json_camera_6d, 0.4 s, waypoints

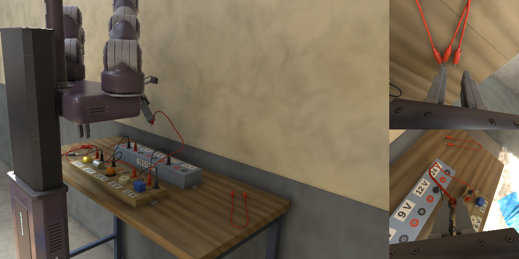R -177 -44 1303, 46 86 -24, -7 -23 -97, 11. L -562 30 1670, 0 92 40, -95 -11 28, 27. Base. Camera 1348, 5 -97 -25
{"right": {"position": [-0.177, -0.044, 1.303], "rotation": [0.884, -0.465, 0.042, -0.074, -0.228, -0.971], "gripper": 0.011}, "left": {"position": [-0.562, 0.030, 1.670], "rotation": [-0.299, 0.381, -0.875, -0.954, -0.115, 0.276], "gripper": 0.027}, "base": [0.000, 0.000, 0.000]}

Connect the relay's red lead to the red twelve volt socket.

{"right": {"position": [-0.183, 0.034, 1.344], "rotation": [0.770, -0.547, -0.330, -0.249, 0.219, -0.943], "gripper": 0.000}, "left": {"position": [-0.562, 0.031, 1.670], "rotation": [-0.299, 0.381, -0.875, -0.954, -0.115, 0.276], "gripper": 0.027}, "base": [0.000, 0.000, 0.000]}
